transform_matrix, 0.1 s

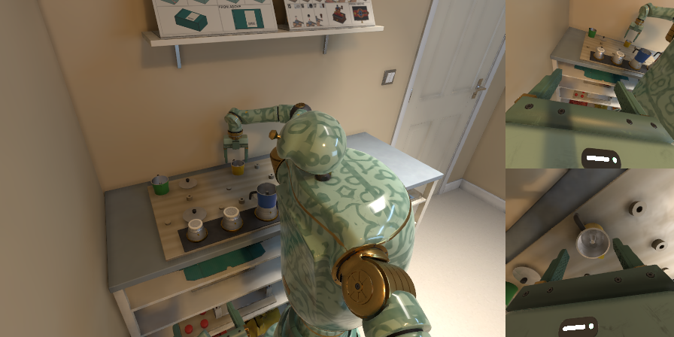R 177 -653 945, 0 1 -100, -99 17 0, 82. L 403 180 1089, 16 -94 -31, -98 -17 2, 97. Base. Camera 391 508 1637, -21 -82 -53, -97 25 0
right matrix: -0.167 -0.986 0.001 0.177 -0.986 0.167 0.009 -0.653 -0.009 0.000 -1.000 0.945; gripper: 0.082
left matrix: 0.071 -0.985 0.160 0.403 -0.307 -0.174 -0.936 0.180 0.949 0.017 -0.315 1.089; gripper: 0.097
base: 0.000 0.000 0.000

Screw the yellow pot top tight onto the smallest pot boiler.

right matrix: -0.163 -0.987 0.003 0.177 -0.987 0.163 0.009 -0.653 -0.010 -0.002 -1.000 0.946
left matrix: 0.070 -0.985 0.160 0.403 -0.307 -0.174 -0.936 0.181 0.949 0.017 -0.315 1.089
